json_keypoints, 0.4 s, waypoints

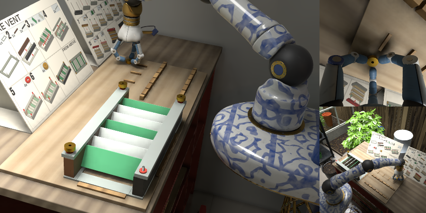R 605 -300 23, 0 0 -100, 0 100 0, 28, tips 0 -22 132, 19 11 132, -19 12 133. Camera 147 1092 707, 19 -84 -51, -96 -28 9
{"arm": {"points": [605.5, -300.1, 143.1, 605.2, -324.5, 23.1, 605.3, -276.2, 23.0], "thumb": [0.0, -22.0, 132.5], "index": [19.1, 11.3, 132.1], "middle": [-19.1, 11.6, 132.9]}}

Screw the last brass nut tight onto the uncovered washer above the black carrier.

{"arm": {"points": [605.0, -299.7, 132.8, 604.9, -324.0, 12.9, 605.4, -276.1, 12.7], "thumb": [0.0, -21.0, 131.5], "index": [19.5, 10.6, 132.2], "middle": [-18.8, 12.3, 132.4]}}
